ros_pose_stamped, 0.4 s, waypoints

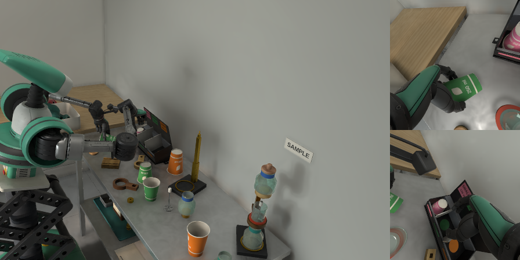R 607 91 908, 23 2 -97, 75 63 19, 51, tips 15 14 124, 24 80 126, 7 80 126, -10 40 66, -21 39 59. L 485 247 785, -2 -29 -96, -52 -81 26, 63, tips 16 -7 124, 24 -84 125, 7 -86 125, -10 -41 63, -21 -39 58. Base. Camera -205 -1459 1795, 55 70 -45, 81 -57 10
right_pose: {position: {x: 0.6071, y: 0.0911, z: 0.9083}, orientation: {x: 0.427, y: 0.897, z: 0.059, w: 0.098}}
right_gripper: {position: 0.0514}
right_thumb: {thumb_x: 0.0147, thumb_y: 0.0136, thumb_z: 0.1244}
right_index: {index_x: 0.0242, index_y: 0.0799, index_z: 0.1259}
right_middle: {middle_x: 0.0066, middle_y: 0.0802, middle_z: 0.1257}
right_ring: {ring_x: -0.0100, ring_y: 0.0401, ring_z: 0.0657}
right_little: {little_x: -0.0211, little_y: 0.0391, little_z: 0.0593}
left_pose: {position: {x: 0.4851, y: 0.2471, z: 0.7851}, orientation: {x: 0.952, y: -0.268, z: 0.031, w: 0.145}}
left_gripper: {position: 0.0634}
left_thumb: {thumb_x: 0.0157, thumb_y: -0.0066, thumb_z: 0.1243}
left_index: {index_x: 0.0238, index_y: -0.0839, index_z: 0.1251}
left_middle: {middle_x: 0.0065, middle_y: -0.0862, middle_z: 0.1251}
left_ring: {ring_x: -0.0095, ring_y: -0.0408, ring_z: 0.0635}
left_little: {little_x: -0.0215, little_y: -0.0392, little_z: 0.0576}
base: {forward: 0.0000, left: 0.0000, turn_left: 0.000}

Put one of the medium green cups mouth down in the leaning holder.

right_pose: {position: {x: 0.6099, y: 0.0913, z: 0.9146}, orientation: {x: 0.429, y: 0.897, z: 0.066, w: 0.078}}
right_gripper: {position: 0.0578}
right_thumb: {thumb_x: 0.0147, thumb_y: 0.0086, thumb_z: 0.1244}
right_index: {index_x: 0.0242, index_y: 0.0849, index_z: 0.1259}
right_middle: {middle_x: 0.0066, middle_y: 0.0852, middle_z: 0.1257}
right_ring: {ring_x: -0.0100, ring_y: 0.0400, ring_z: 0.0656}
right_little: {little_x: -0.0216, little_y: 0.0392, little_z: 0.0589}
left_pose: {position: {x: 0.4853, y: 0.2472, z: 0.7964}, orientation: {x: 0.952, y: -0.268, z: 0.030, w: 0.144}}
left_gripper: {position: 0.0478}
left_thumb: {thumb_x: 0.0152, thumb_y: -0.0099, thumb_z: 0.1245}
left_middle: {middle_x: 0.0065, middle_y: -0.0859, middle_z: 0.1251}
left_ring: {ring_x: -0.0095, ring_y: -0.0407, ring_z: 0.0630}
left_little: {little_x: -0.0213, little_y: -0.0392, little_z: 0.0575}
base: {forward: 0.0001, left: 0.0001, turn_left: 0.000}
